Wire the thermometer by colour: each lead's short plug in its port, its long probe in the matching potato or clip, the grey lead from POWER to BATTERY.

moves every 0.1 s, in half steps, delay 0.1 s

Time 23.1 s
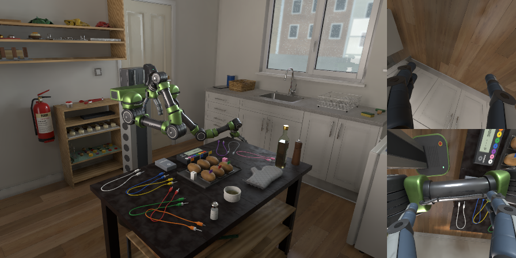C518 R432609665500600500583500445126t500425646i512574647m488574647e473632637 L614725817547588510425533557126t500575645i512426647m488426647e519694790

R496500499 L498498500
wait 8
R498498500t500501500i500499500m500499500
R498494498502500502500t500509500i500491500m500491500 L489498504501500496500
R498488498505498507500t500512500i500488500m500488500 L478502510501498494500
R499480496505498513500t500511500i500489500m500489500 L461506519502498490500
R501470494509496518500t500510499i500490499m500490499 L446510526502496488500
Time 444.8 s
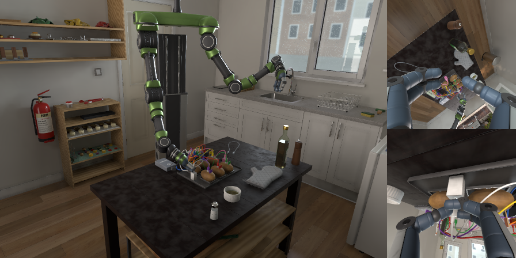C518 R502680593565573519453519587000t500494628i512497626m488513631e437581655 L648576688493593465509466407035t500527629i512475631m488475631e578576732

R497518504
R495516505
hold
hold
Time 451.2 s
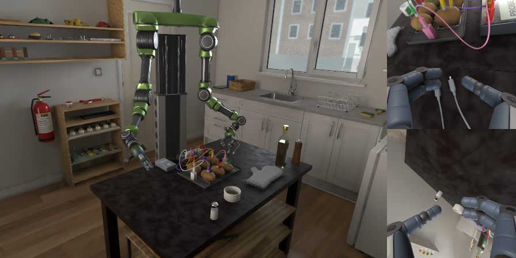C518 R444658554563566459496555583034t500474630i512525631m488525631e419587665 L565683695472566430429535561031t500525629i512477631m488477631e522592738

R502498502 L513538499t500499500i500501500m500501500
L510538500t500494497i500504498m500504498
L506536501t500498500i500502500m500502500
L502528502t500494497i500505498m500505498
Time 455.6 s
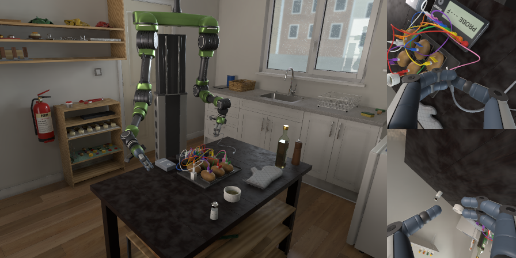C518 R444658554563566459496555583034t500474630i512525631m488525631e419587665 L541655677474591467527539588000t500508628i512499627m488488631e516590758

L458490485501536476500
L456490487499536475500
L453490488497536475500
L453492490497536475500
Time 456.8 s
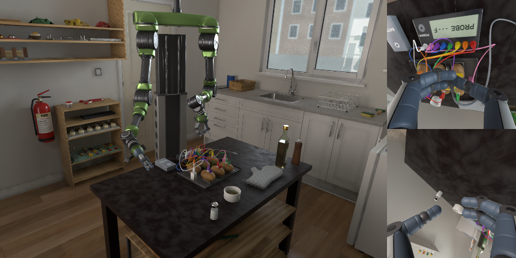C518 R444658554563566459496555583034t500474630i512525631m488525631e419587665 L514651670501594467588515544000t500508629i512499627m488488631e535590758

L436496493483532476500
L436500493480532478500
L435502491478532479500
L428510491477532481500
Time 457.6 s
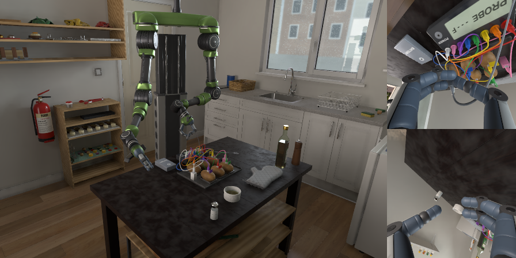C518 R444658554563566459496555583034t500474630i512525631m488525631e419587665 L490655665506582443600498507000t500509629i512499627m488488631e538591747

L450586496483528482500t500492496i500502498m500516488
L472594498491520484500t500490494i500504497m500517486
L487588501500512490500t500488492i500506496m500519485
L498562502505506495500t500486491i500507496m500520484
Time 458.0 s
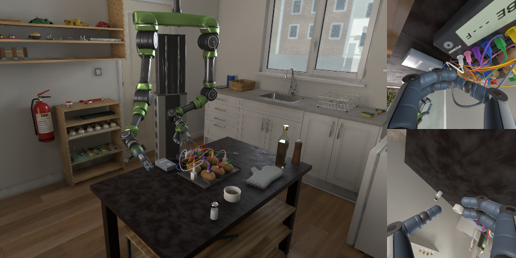C518 R444658554563566459496555583034t500474630i512525631m488525631e419587665 L482669664505576436599488493000t500508629i512500627m488488631e531592741

L502532502505502497500t500484489i500508494m500522482
L502510502i500507495
Lt500487493i500505497m500521484
Lt500491496i500502498m500519486
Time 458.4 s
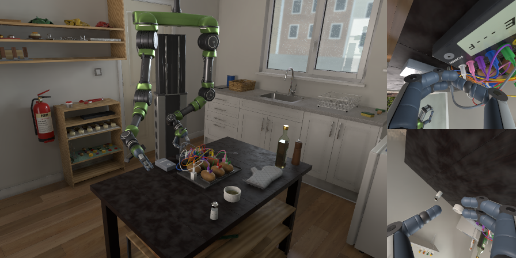C518 R444658554563566459496555583034t500474630i512525631m488525631e419587665 L482675664505578437599486491000t500508629i512501626m488488631e527592739

Lt500495499i500499500m500516489
hold
hold
L501498504
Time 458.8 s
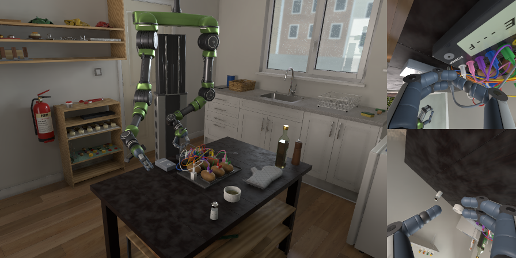C518 R444658554563566459496555583034t500474630i512525631m488525631e419587665 L482675664505578438599486491000t500509630i512500627m488488631e526592739

hold
hold
hold
L499508506
L498518512
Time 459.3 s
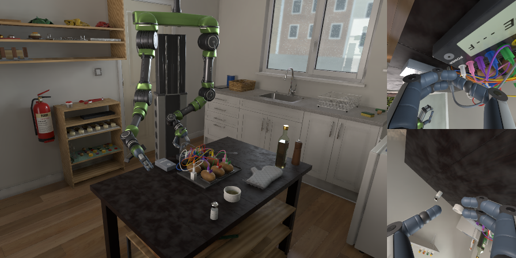C518 R444658554563566459496555583034t500474630i512525631m488525631e419587665 L482675664505578438599486491000t500509630i512500627m488488631e527592739

L495524513
L495524515
L498516510
L501508506
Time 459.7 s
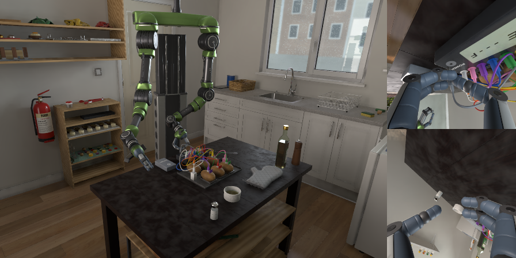C518 R444658554563566459496555583034t500474630i512525631m488525631e419587665 L481679666505578437599486491000t500509630i512500627m488488631e525592738

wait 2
Lm500515490
hold
L505502495494500499500
L511504488489500496500
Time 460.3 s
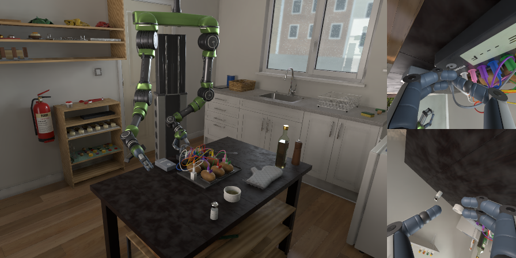C518 R444658554563566459496555583034t500474630i512525631m488525631e419587665 L481680666505578437599486491000t500509630i512500627m488488631e525592737

L511506486
L506506489
L502506492
L499506494
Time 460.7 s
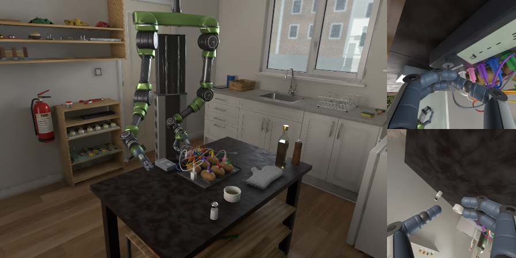C518 R444658554563566459496555583034t500474630i512525631m488525631e419587665 L482681664507575434598484492000t500509630i512500627m488488631e523592737

hold
L502504500
L502506502
L501508504t500493497i500501499m500515489
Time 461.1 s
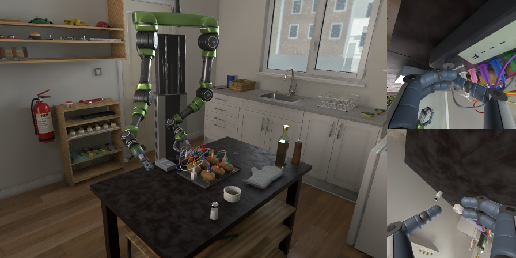C518 R444658554563566459496555583034t500474630i512525631m488525631e419587665 L482682663507575434598484492000t500509630i512500627m488488631e522592736

L499506506t500494497
L500506508t500492496i500502499m500516489
L501506506t500490495i500503498m500517488
Lt500488493i500505497m500519486
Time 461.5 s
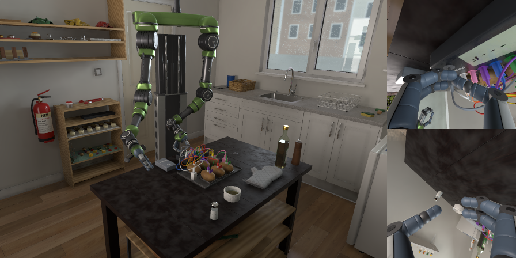C518 R444658554563566459496555583034t500474630i512525631m488525631e419587665 L482682664507575434598484492000t500508629i512500627m488488631e522592736

Lt500486492i500506496m500520485
Lt500485490i500507495m500521484
Lt500484490m500522483
Li500507495
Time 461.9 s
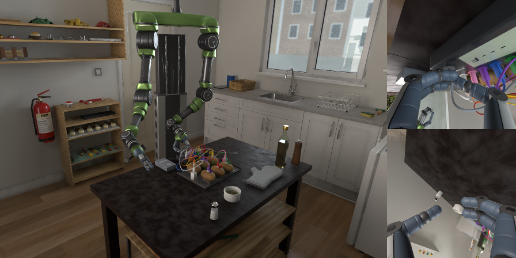C518 R444658554563566459496555583034t500474630i512525631m488525631e419587665 L482683664507575434598484492000t500508629i512501626m488488631e521592736

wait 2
L502506502t500483489m500523482
L502510502i500507495
L502514502500500500500i500508494
L502518502m500524482
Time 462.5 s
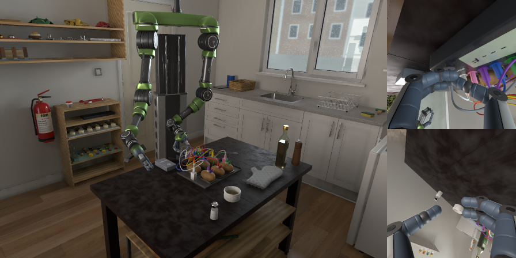C518 R444658554563566459496555583034t500474630i512525631m488525631e419587665 L482683664507574433598484492000t500508629i512502626m488488630e521592736

L500518502
L500518502
Lt500480483m500520489
hold
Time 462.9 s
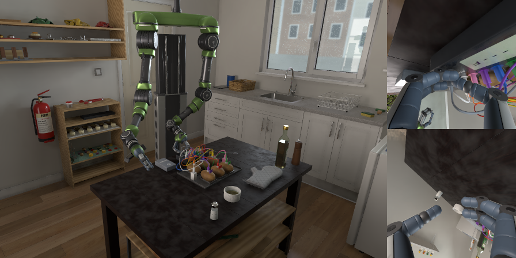C518 R444657554563566459496555583034t500474630i512525631m488525631e419587665 L482684664507574433598484492000t500508628i512503626m488488630e520592735

hold
hold
R506496509498498502500 L500506502500500500500
R517494518493494503500 L500502502t500485489i500505496m500516492
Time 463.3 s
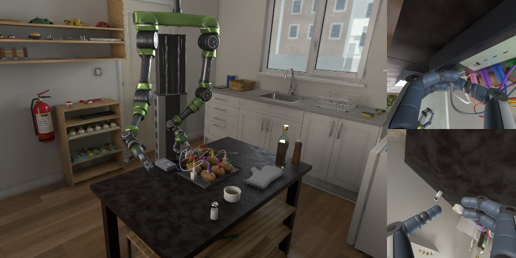C518 R444657554563566459496555583034t500474630i512525631m488525631e419587665 L482684664507574433598484492000t500507627i512503625m488488630e520592735

R527494528489490504500 L500500502t500494497i500502499m500506498
R535492536486486507500 L499498504t500501500i500499500m500500501
R549490551480480510500 L498490510t500502500i500498500m500499500
R561488562475476511500 L494480517t500503500i500497500m500497500
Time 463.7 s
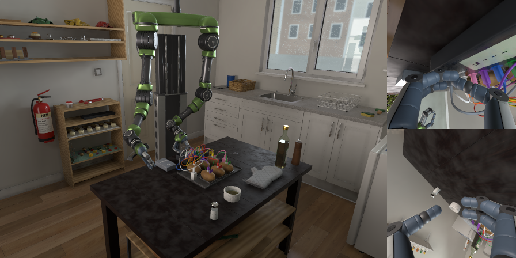C518 R449657558563566459489560579034t500474630i512525631m488525631e420589670 L482684664507574433598484492000t500509628i512502626m488487631e520592735

R569488569473472513500 L492464527t500504500i500496500m500496499
R575486573470470514500 L488450538t500512501i500485502m500489499
R574486575470468514500 L487430552t500515502i500480504m500488500
R574486575469468514500 L485414562497500504500i500479504m500492500
